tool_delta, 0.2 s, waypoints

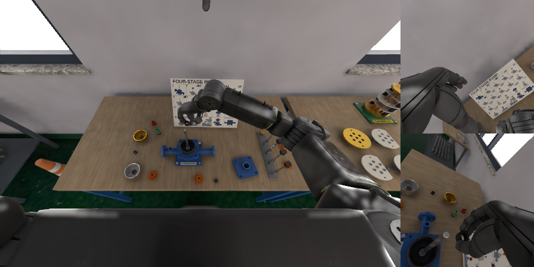R -58 454 347, -3 100 -4, -87 -1 50, 15, tips 13 25 105, 20 52 105, 5 53 105, -8 34 52, -18 34 47. L 10 71 353, 0 100 0, 0 0 -100, 81, tips 13 10 103, 18 -89 104, 3 -90 105, -11 -90 102, -24 -88 86. Base. Head 0 57. Camera 1537, 0 84 54, 100 0 0

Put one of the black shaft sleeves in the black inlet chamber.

R515499504500500500485t501513496i499495499m500494498r500500498l500500498 B500500500
